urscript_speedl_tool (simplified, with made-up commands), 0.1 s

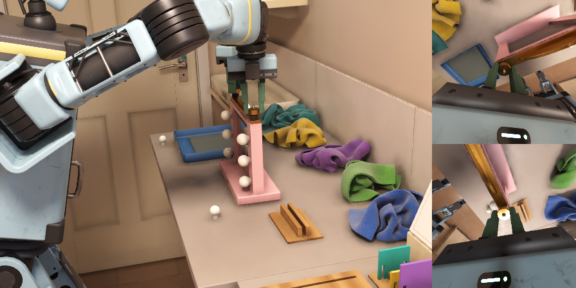R 67 347 1215, 0 100 0, 100 0 -3, 24. L 30 347 1428, 0 100 -1, -46 -1 -89, 25. Base. Camera 586, -2 33 94, 100 6 0

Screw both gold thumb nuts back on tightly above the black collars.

right: speedl(in_tool([0.000, 0.000, 0.000, -0.04, -0.02, 0.03]), a=5)
right: rq_move(255)
left: speedl(in_tool([0.000, -0.001, 0.006, 0.00, 0.04, -0.01]), a=5)
left: rq_move(255)
set_base([0.000, 0.000, 0.00])
